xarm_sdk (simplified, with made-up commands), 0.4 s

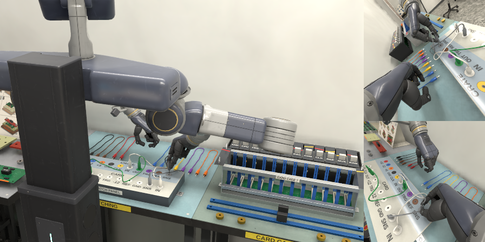R 352 -123 86, -35 34 -87, 84 53 -13, 0, tips 10 36 124, 16 56 126, 7 45 62, -10 43 55, -22 42 51. L 468 14 73, 0 -1 -100, 0 100 -1, 6, tips 18 -32 106, 18 -62 108, 7 -43 75, -10 -40 66, -21 -39 60. Base. Camera -829 -551 787, 88 28 -39, 31 -95 1
right.set_servo_cartesian([351.7, -123.3, 86.1, -171.6, -28.1, 118.2])
right.set_gripper_position(0)
right.move_thumb(9.8, 36.4, 124.1)
right.move_index(16.2, 55.9, 125.8)
right.move_middle(6.6, 44.8, 62.0)
right.move_ring(-9.7, 43.5, 55.4)
right.move_little(-22.1, 41.6, 51.0)
left.set_servo_cartesian([467.8, 14.4, 73.0, -179.7, -0.1, 179.8])
left.set_gripper_position(49)
left.move_thumb(17.9, -32.1, 106.1)
left.move_index(17.8, -62.0, 107.9)
left.move_middle(6.6, -43.1, 74.6)
left.move_ring(-9.8, -40.4, 66.1)
left.move_little(-21.4, -38.7, 59.6)
base.move(0.0, 0.0, 0.0)

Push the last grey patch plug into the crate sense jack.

right.set_servo_cartesian([352.7, -122.2, 81.6, -170.2, -29.0, 118.1])
right.move_thumb(15.7, 51.5, 119.6)
right.move_index(18.5, 41.4, 120.4)
right.move_middle(6.5, 44.9, 62.0)
right.move_ring(-9.9, 42.8, 55.6)
right.move_little(-21.7, 41.6, 51.0)
left.set_servo_cartesian([467.8, 14.3, 73.1, -179.7, 0.0, 179.8])
left.set_gripper_position(50)
left.move_thumb(17.9, -32.0, 106.1)
left.move_index(17.8, -61.9, 107.8)
left.move_middle(6.5, -43.7, 74.4)
left.move_ring(-9.8, -40.1, 65.4)
left.move_little(-21.2, -38.7, 59.6)
base.move(-0.1, 0.1, 0.0)
